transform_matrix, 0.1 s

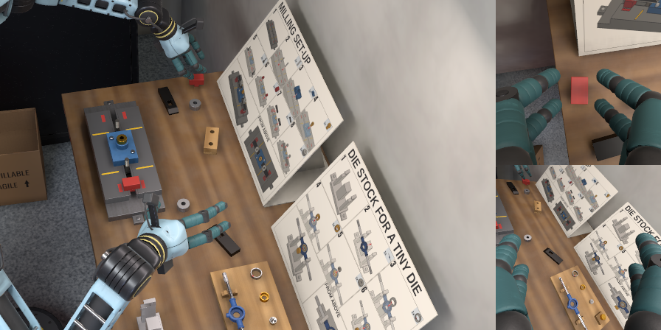R 465 -246 1199, 63 66 -40, 77 -50 39, 112, tips 19 -66 131, 19 66 131, -19 66 131, -19 -66 131. L 649 408 925, 53 -9 -84, -16 -99 0, 36, tips 19 26 131, 19 -26 131, -19 -26 131, -19 26 131. Base. Camera 224 -1083 2387, 24 60 -76, 96 -28 8
right matrix: -0.060 0.774 0.630 0.465 0.559 -0.497 0.664 -0.246 0.827 0.392 -0.403 1.199; gripper: 0.112; thumb: 0.019 -0.066 0.131; index: 0.019 0.066 0.131; middle: -0.019 0.066 0.131; ring: -0.019 -0.066 0.131
left matrix: 0.834 -0.158 0.528 0.649 -0.132 -0.987 -0.087 0.408 0.535 0.003 -0.845 0.925; gripper: 0.036; thumb: 0.019 0.026 0.131; index: 0.019 -0.026 0.131; middle: -0.019 -0.026 0.131; ring: -0.019 0.026 0.131
base: 0.000 0.000 0.000

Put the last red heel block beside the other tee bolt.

left matrix: 0.834 -0.158 0.528 0.650 -0.132 -0.987 -0.087 0.406 0.535 0.003 -0.845 0.925
